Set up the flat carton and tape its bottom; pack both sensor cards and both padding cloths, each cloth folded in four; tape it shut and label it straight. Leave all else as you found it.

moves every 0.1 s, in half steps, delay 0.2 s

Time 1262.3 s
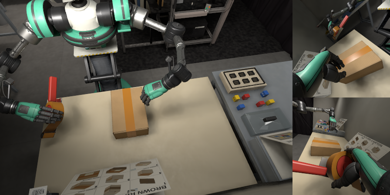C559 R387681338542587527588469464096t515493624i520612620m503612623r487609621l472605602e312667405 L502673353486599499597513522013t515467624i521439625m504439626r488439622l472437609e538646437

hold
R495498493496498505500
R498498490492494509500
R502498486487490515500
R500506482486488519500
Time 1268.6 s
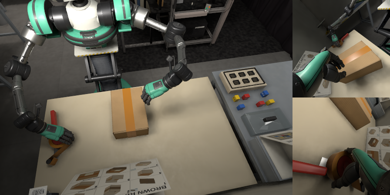C559 R383721318480596483598521505096t515493624i521612620m504612623r487609621l472605602e328670393 L503673354486599499597514522013t515467624i521439625m504439626r488439622l472437609e538646437

hold
R500498500500500500500
hold
R500498500
hold
R500496500
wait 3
R502500501t497524502i497490503m501484502r503490502
Rt499509501i499496501m501494501r501496501
Rt500499500i500501500m500501500r500501500
Rt500499500i500501499m500501499r500501499l500501499
Rt500498500i500502499m500501499r500502499l500503498
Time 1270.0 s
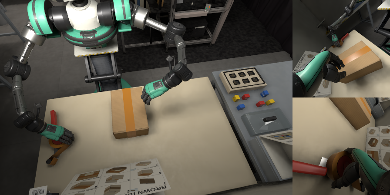C559 R383721318480596483598521505096t515492623i521613619m504613623r487609621l472605602e328670393 L503673354486599499597514522013t515467624i521439625m504439626r488439622l472437609e538646437

Rt500499500i500502498m500502498r500502498l500504497
Rt500497499i500506496m500505496r501505497l500504497
Rt500487494i500512491m500509493r501508495l500507495
Rt500482490i500513490m500510491r501509493l499512491
Rt499485491m500507494r500507494l499510492
Rt498493495m500502499r500505496
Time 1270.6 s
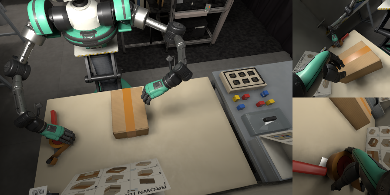C559 R383721318480596483598521505096t515485622i521620614m504619618r487615617l473607600e328670393 L503673354486599499597514522013t515467624i521439625m504439626r488439622l472437609e538646437

Rt501499498i500501500m500498502l499504496
Rt501500500i500499502
Ri500497503
Ri500496503
Ri500495504
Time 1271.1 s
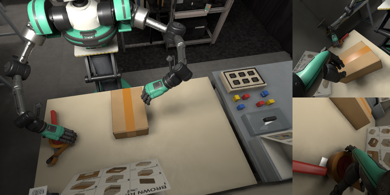C559 R383721318480596483598521505096t515471613i521629608m504624614r487623611l472617592e328670393 L503673354486599499597514522013t515467624i521439625m504439626r488439622l472437609e538646437

Ri500496504
hold
hold
hold
R500484503
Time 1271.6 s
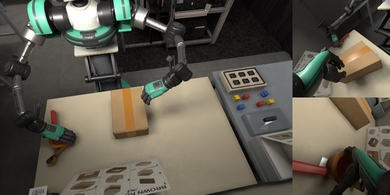C559 R383721318480596483598521505096t515471613i521623613m504623614r487623611l472617592e328670393 L503673354486599499597514522013t515467624i521439625m504439626r488439622l472437609e538646437

R503468503
R506446502
R507434504499498502500t500501500i500498501r500499501l500501499
R506436502497496503500t500503502i500497502m500498501
R502450501496492505500t500502501i500496503m500497502r500497502l500497503
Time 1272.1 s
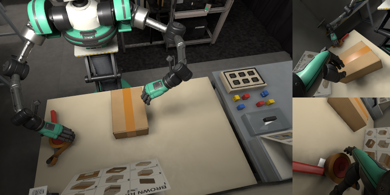C559 R384713318480596482598521505096t515471613i521622614m504623614r487623611l472618592e327669393 L503673354486599499597514522013t515467624i521439625m504439626r488439622l472437609e538646437

R500462497492486509500t500504503i500496503m500495504r500495503
R498468496488478514500i500497501m500499500r500494504l500495504
R498472493487474515500t501515506i500492503m500496501r500494504l500496503
R495474490487472515500t500501500i500495503m500496503l500496503
R495474485486472517500t500504503i500498502m500490507r500495503l500495504
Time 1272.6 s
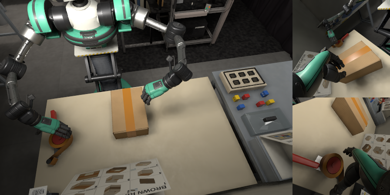C559 R384702317475593473594529515096t515476617i521616617m504619617r487617615l472613596e327664390 L503673354486599499597514522013t515467624i521439625m504439626r488439622l472437609e538646437

R493478483486472517500t500504503i500498502m500490507r500495503l500495504
R492482482484474515500t500508505i500494504m500490505r500495503l500495503
R491482479485474514500t500508504m500495503r500493503l500494504
R490486478487474515500t500504502i500493504m500495501r500495502
R490488478486472517500t500507501i500492502m500495500r500493501l500496502
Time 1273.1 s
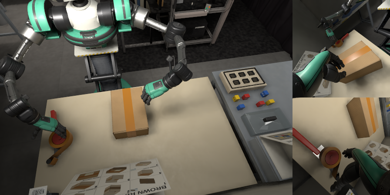C559 R382696312472584454583545532096t515486622i521610622m504607625r488610620l472605601e328660388 L503673354486599499597514522013t515467624i521439625m504439626r488439622l472437609e538646437

R490492478484472515500t500503501i500491502r500495500
R491496479484472515500t500507501i501495500m500495500r500493500l500496502
R491498479484474515500i501496499m500495500r500495500
R491500479484474515500t500505500i501497498m500495500r500495500
R490502481487472515500i500497498m500495500r500495500l500498501
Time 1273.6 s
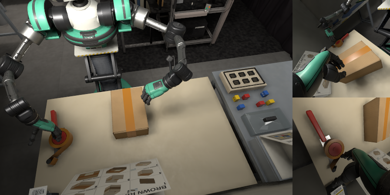C559 R380693306474573437566561544087t515495625i521595627m504600625r488599622l472599605e328658387 L503673354486599499597514522013t515467624i521439625m504439626r488439622l472437609e538646437

R490502481487472515500t500506500i500495499m500495500r500495500
R490502481484474515500t500503500m500495500r500495500l500495502
R491502479484474515500t500505500i500495500m500495500r500495500l500494503
R490502478484472515500t500504500i500496500m500495500r500495500l501492503
R490502478486472517500t500505500i500495500m500495500r500495500l501491502
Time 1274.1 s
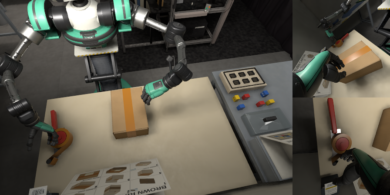C559 R378693300482561423545575548073t515502625i521588625m504592625r488592621l472595607e327657387 L503673354486599499597514522013t515467624i521439625m504439626r488439622l472437609e538646437

R490502478486472517500t500509500i500495500m500495500r500495500l500493501
R490502475485474514500t500510500i500495500m500495500r500495500l500496500
R490504475485474514500i500495500m500495500r500495500l500497500
R490504475484472515500t500503500i500495500m500495500r500495500l500496500
R490504475486472517500t500502500i500495500m500495500r500495500l500496500
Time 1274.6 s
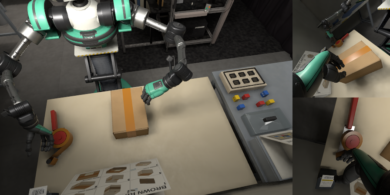C559 R376694293495548413522586546054t515513625i521581625m504584625r488584621l473584609e325657388 L503673354486599499597514522013t515467624i521439625m504439626r488439622l472437609e538646437

R490506475487474515500t500503500i500495500m500495500r500495500l500497500
R488506477485476514500i500496500m500495500r500495500l500496500
R490506481487478512500t500504500i500497500m500495500r500495500
R492504485492484509500t500505500i500498500m500495500r500496500l500496500
R496502489495490506500t500505499i500497500m500499500
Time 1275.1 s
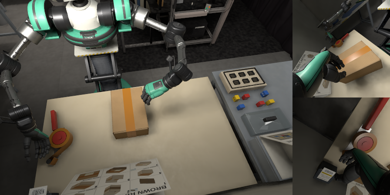C559 R373695287511537408500593537043t515517625i521573625m504576625r488576622l473578609e324657389 L503673354486599499597514522013t515467624i521439625m504439626r488439622l472437609e538646437

R500500494497494503500t501513497i500493498m500497499
Rt500501500i500500499m500499500
Ri500502500
hold
hold
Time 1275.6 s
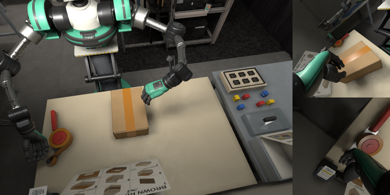C559 R373695285516535408494594534030t515525624i521569624m504572625r488573622l473575609e323657389 L503673354486599499597514522013t515467624i521439625m504439626r488439622l472437609e538646437

B505500500
B514500499
B523500499
R501506490500500500500 B528500499
R501506493 B529500499
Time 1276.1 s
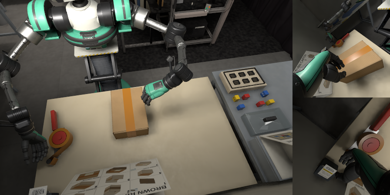C559 R373694282516534407494594533035t515522625i521571625m504572625r488573622l473575609e324657387 L503672351486599498597514522013t515467624i521439625m504439626r488439622l472437609e539646435

B525500499
B517500499
B508500500
hold
hold
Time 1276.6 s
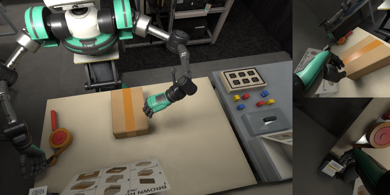C559 R375696269515534407494594534035t515522625i521571625m504572625r488573622l473575609e325657375 L505673337486599499597514521013t515467624i521439625m504439626r488439622l472437609e541646421

hold
hold
hold
R501502498
R503506500
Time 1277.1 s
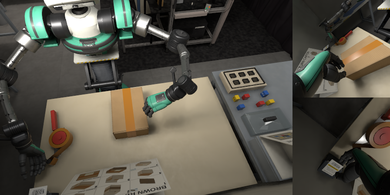C559 R375696269516534407494594534035t515522625i521571625m504572625r488573622l473575609e326657374 L505673338486599499597514521013t515467624i521439625m504439626r488439622l472437609e541646421

R504510498
R504510495
R502510494
R502510494
R504510495
